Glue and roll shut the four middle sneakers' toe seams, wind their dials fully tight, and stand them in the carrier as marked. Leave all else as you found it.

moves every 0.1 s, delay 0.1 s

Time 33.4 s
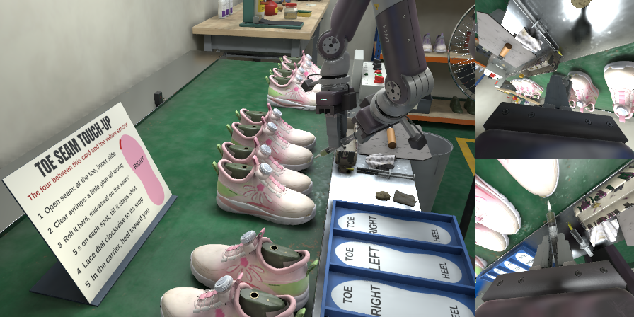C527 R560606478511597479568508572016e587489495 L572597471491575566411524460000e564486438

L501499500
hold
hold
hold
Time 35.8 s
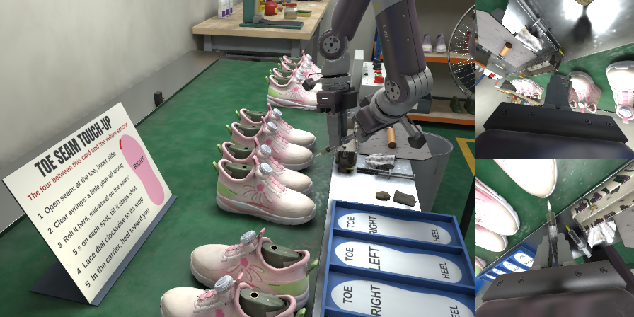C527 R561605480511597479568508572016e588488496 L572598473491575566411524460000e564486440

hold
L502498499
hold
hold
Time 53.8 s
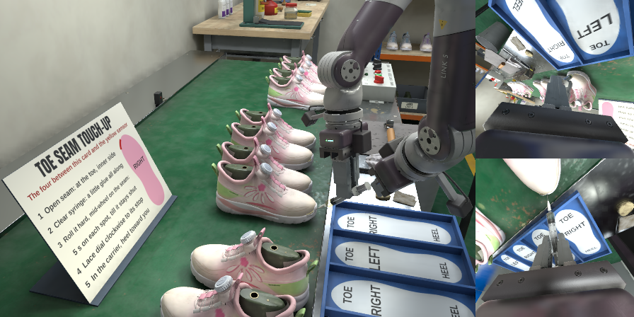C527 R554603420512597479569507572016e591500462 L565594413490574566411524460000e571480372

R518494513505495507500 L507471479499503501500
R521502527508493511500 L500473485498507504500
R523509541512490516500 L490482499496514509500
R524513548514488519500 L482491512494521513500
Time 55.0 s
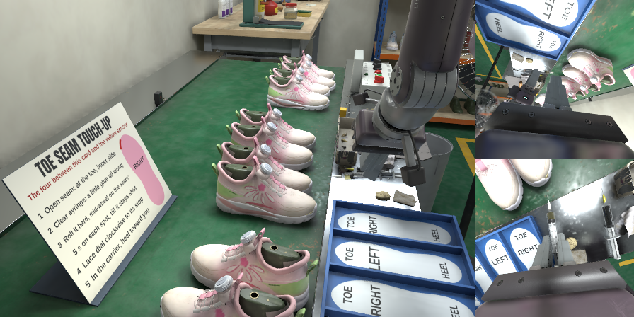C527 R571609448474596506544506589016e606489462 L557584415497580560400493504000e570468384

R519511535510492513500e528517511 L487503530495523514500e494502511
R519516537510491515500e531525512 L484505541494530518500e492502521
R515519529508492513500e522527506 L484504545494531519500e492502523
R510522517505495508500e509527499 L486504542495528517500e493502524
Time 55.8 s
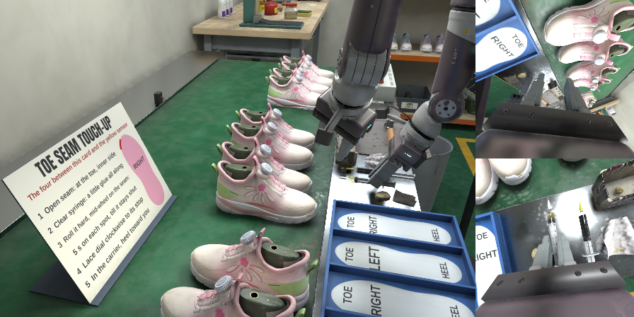C527 R579623463453587515531500595016e617505465 L548588439500585552430463561040e564470409

R501500500
hold
hold
hold
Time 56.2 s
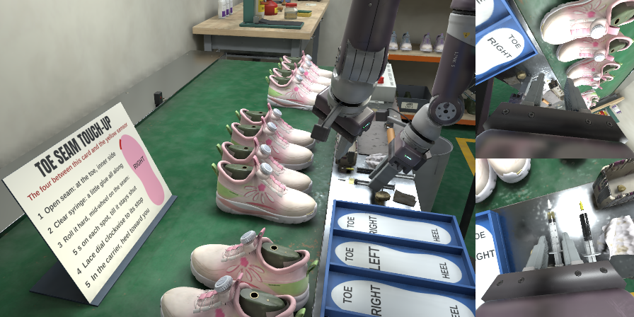C527 R579623462453587515531500595030e617505465 L548587440500585552432462562040e564470409

hold
L501499501
hold
hold
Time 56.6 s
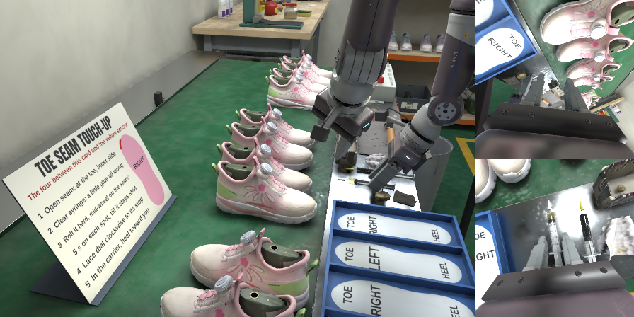C527 R579623462453587515531500595030e617505465 L548587440500585552432462562040e564470409

R501494501
R501487501
R499478499499499500500
R496471498499498498500
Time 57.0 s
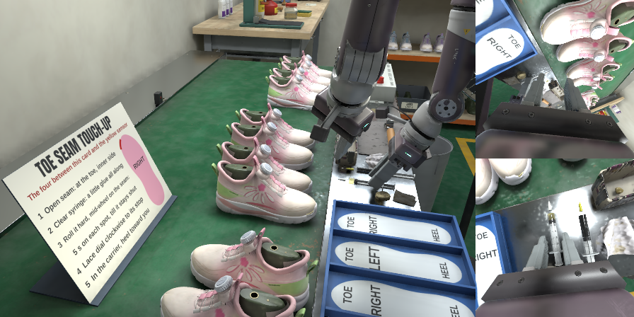C527 R579620463453587515531501595030e617500465 L547588440500585552432462562040e564470409

R490472495497495495500
R483477491495492491510
R476481490492490489500
R471482490490487489500
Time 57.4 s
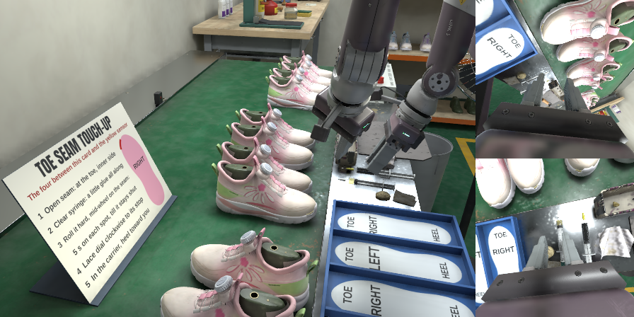C527 R574609459460592506522504597040e611489471 L548587440500585552432462562040e564470409

R468480493489485490500
R467478497489484492500
R466475502488484495500 L502499502500501501500
R466473507487484498500 L501499504500502501500
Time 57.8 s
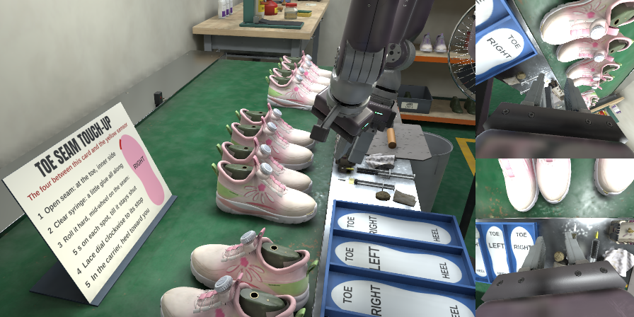C527 R559601457474595484502517599040e602483481 L547588440500585552432462562040e564470410

R466471513487483500500 L500499511499506504500
R467470518488483502500 L499499519499511507500
R468469523488482504500 L498499529498517510500
R471469528488482506500 L498500537498522513500
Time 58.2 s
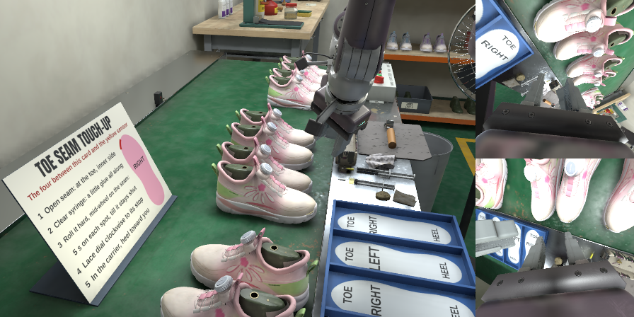C527 R545588463481590462477534591040e598482495 L547588445500586551442458570040e564470416

R475469535488483507500 L500500542498525514500
R478469539488483509500 L503500543499526514500
R483470544489483511500 L506500544499526514500
R487471547490483512500 L508500544499525514500
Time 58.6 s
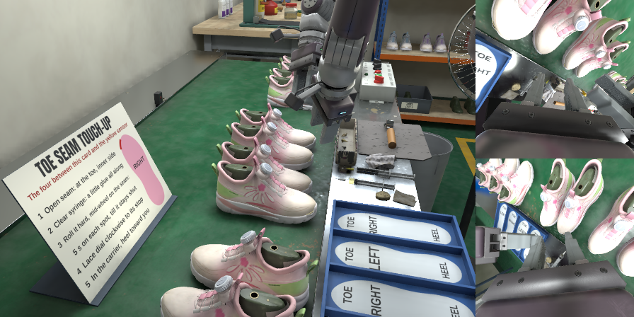C527 R534575478483580443451544575040e595483510 L547588463501587549481452586040e566471431

R492472551490484513500 L511501545500525514500
R497473554491484514500 L514502545501525514500
R504474557491484515500 L518503544501525513500
R510475559492485515500 L520503544501526513500
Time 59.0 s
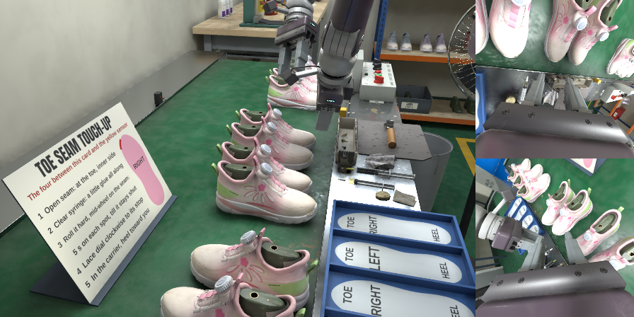C527 R531564500484568429426540554040e595486526 L552590482501588548523453585040e572473445

R517476561493486516500e508515539 L523505543501526513500e507505518
R522476561493486516500 L526506542501525513500
R527478558493487516500 L529507542501525513500
R530481554494488515500 L532507541501525513500
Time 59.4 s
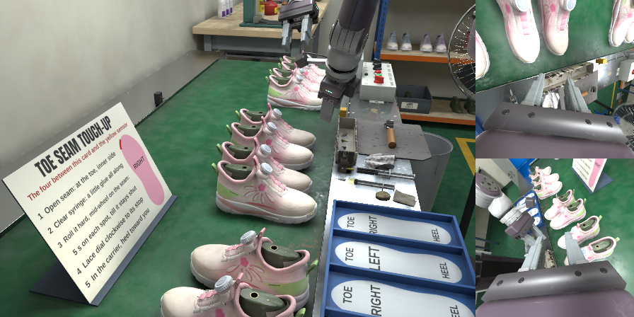C527 R538553527485557419409525534040e600491542 L561592500502588548560460569040e579476458

R526485542495491512500 L535508538502525512500
R519490527497493508500 L537509536502525511500
R511495512499496504500 L539510534502525511500
R504498502 L542511532502526511500
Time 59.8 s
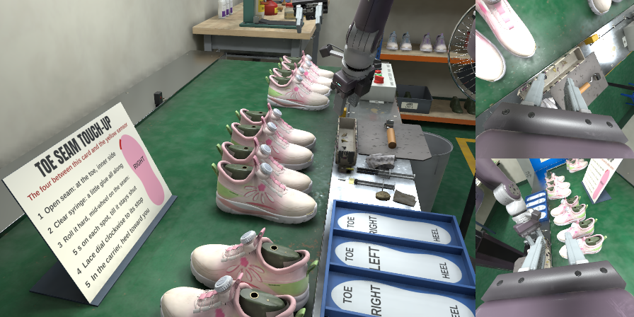C527 R548548544487550414403511521040e603494551 L576596517505588548587473541040e590481470

L545511530503526511500
L547512528503525511500
L549512526503525511500
L550513523503524510500
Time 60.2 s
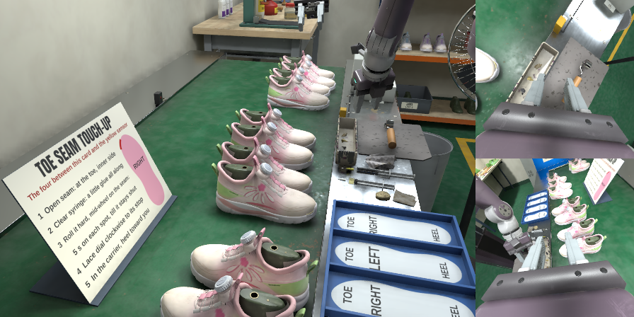C527 R548548544487550414403511521040e603494551 L594602529508587548599488505040e603487479

L543515518502521508500
L534517513502516506500
L521520506502510504500
L509522502
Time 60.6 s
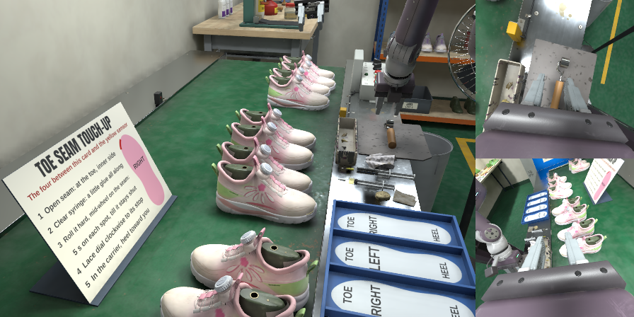C527 R548548544487550414403511521040e603495551 L611609537512587548597499477040e612495484

L503519499
L501513498500500500500
L500506498
L500501499
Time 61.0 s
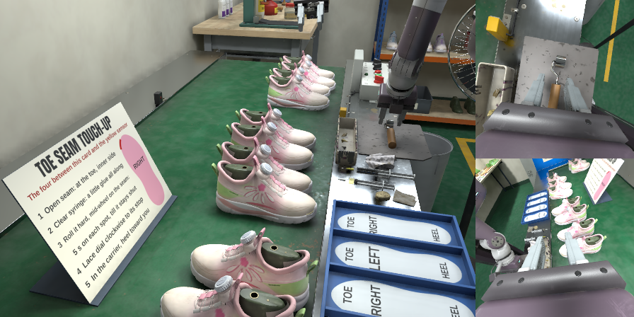C527 R548548544487550414403511521040e603494551 L612616537512587548597500475040e612501484

hold
hold
hold
hold
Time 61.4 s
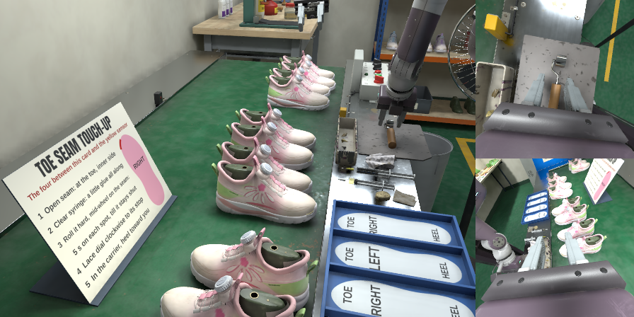C527 R548548544487550414403511521040e603495551 L612616537512587548597500475040e612501484

R501499497 L500499497
R501498496 L500499496
hold
hold
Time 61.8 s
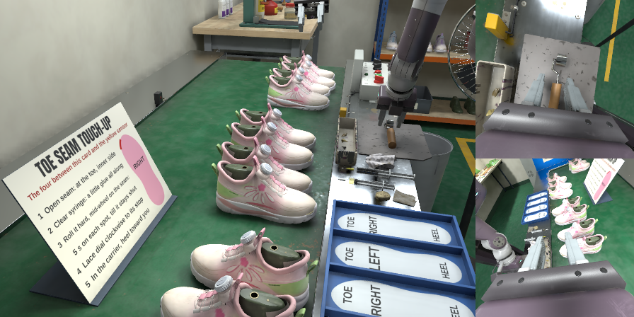C527 R548548544487550414403511521040e603494550 L612616536512587548597500475040e612501484

hold
hold
L502501499
L504503499
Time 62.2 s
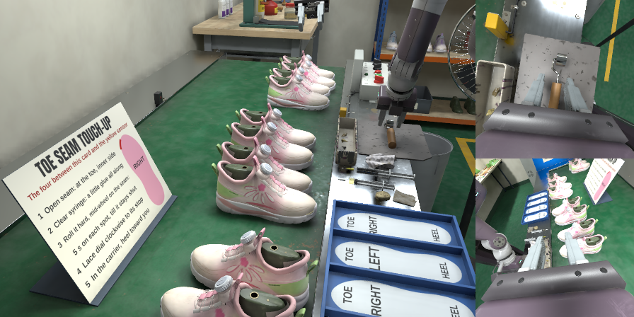C527 R548548544487550414403511521040e603494550 L612616537512587548597500475040e612501484

L505503499
L504503499
L504504499
L504504499
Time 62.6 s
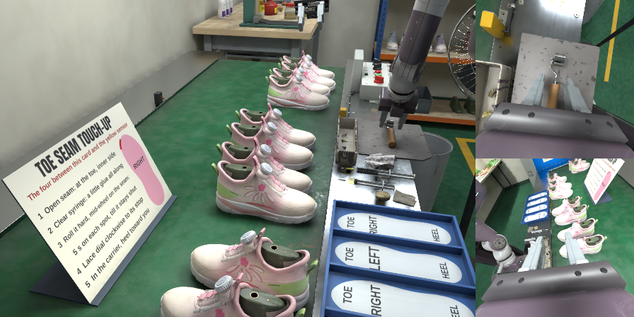C527 R548548544487550414403511521040e603494550 L613618537512587548597500475040e613503485

L503504499
L501504499
L501504499
L501504499
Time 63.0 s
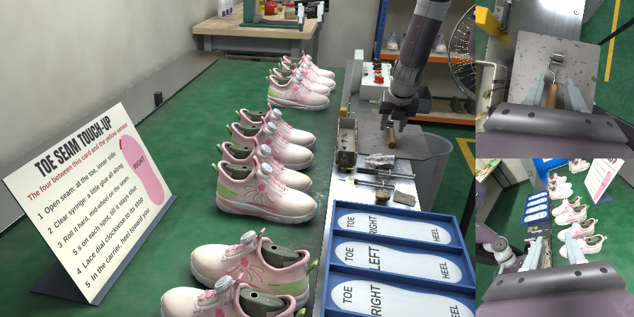C527 R548548544487550414403511521040e603494550 L614620537512587548597500475040e613505485

L501505499
L501505499
L500505499
L501505499
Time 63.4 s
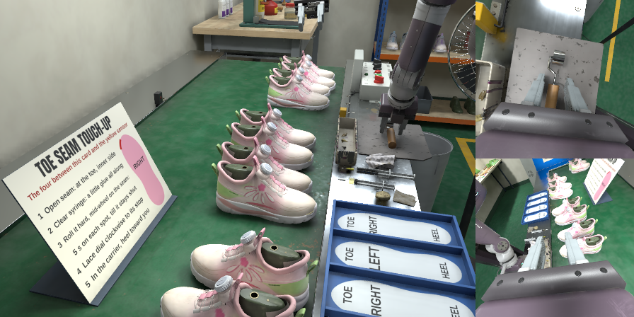C527 R548548544487550414403511521040e603494550 L614623537512587548597500475040e613507485

L501505499
L501499499
hold
hold
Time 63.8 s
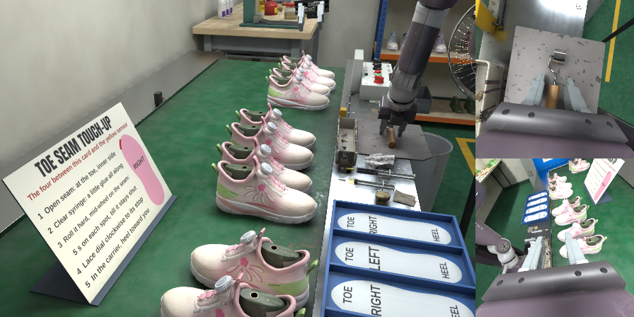C527 R548548544487550414403511521040e603494550 L614624537512587548597500475040e613508485

hold
hold
hold
hold
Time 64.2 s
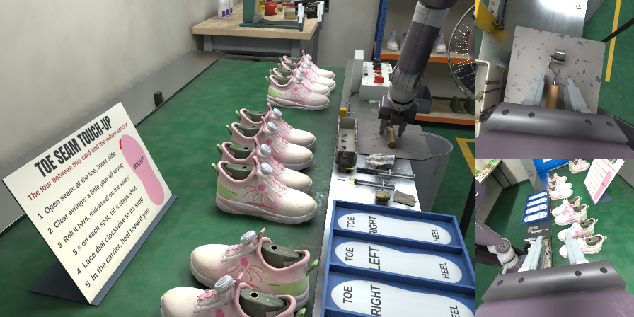C527 R548548544487550414403511521040e603494550 L614624537512587548597500475040e614508485

hold
L501498498500500500460
hold
hold
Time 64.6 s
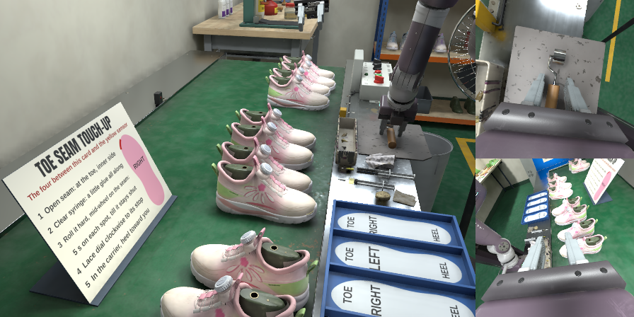C527 R548548544487550414403511521040e603494550 L614623537512587548597500475022e614508485

hold
hold
hold
L500499499
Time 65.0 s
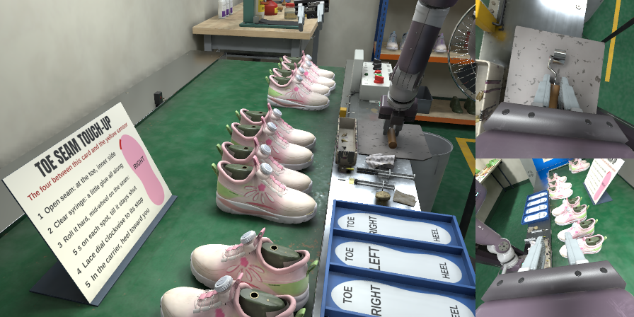C527 R548548544487550414403511521040e603494550 L614623537512587548597500475021e613508485

hold
hold
L501496499
L501491499
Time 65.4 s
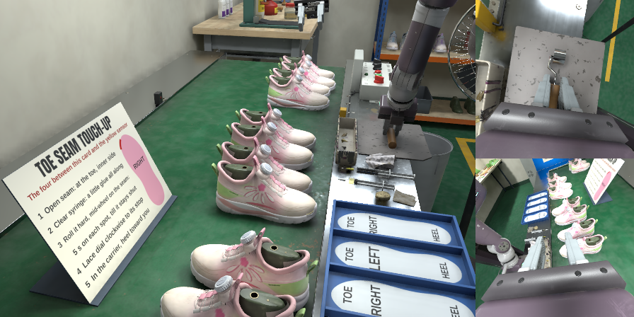C527 R548548544487550414403511521040e603494550 L614623537512587548597500475021e613507485

L501481499
L501472498
L501467499
L501469499
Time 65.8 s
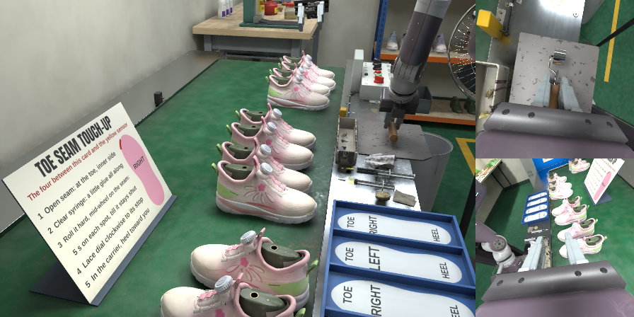C527 R548548544487550414403511521040e603494550 L614615537512587548597500475021e614498484

L501480499
hold
L501498499
hold
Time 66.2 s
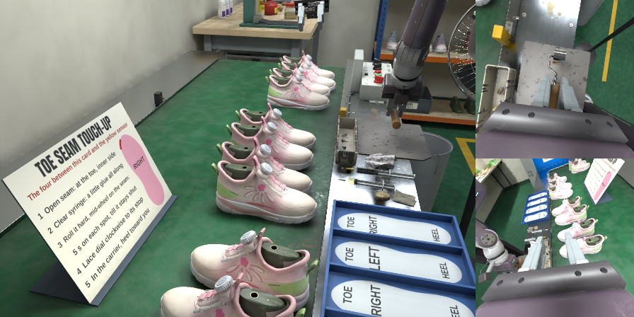C527 R548548544487550414403511521040e603494550 L614608537512587548597500475021e614493484

L499498498
L492496498500495500500
L482493497499488499500
L468488494498478497500
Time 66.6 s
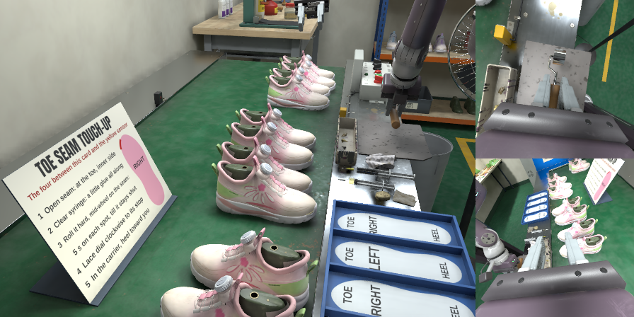C527 R548548544487550414403511521040e603494550 L611608537510587548598500480021e613492483

L455484491497469496500
L448482487496463496500
L447481485496461495500
L449480481497461494500
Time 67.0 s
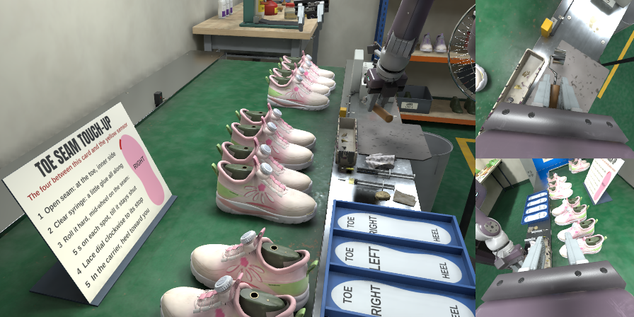C527 R548548544487550414403511521040e603494550 L592601533494589545596493526021e606486479

L451481477497460494500
L455482474497460494500
L458483473497460493500
L462483471498460492500
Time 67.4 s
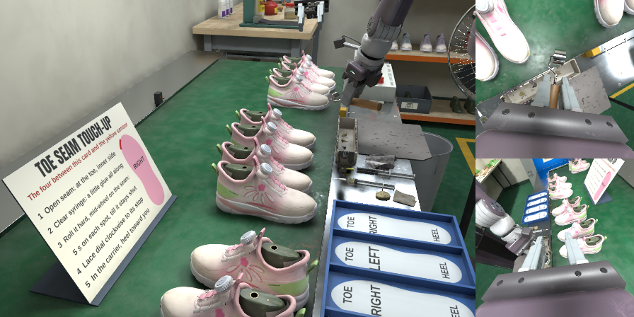C527 R548548544487550414403511521040e603494551 L572594524481592533566487574021e600481471

L465485469499460492500
L469486467499460492500
L473487467499461492500
L477488467498461491500
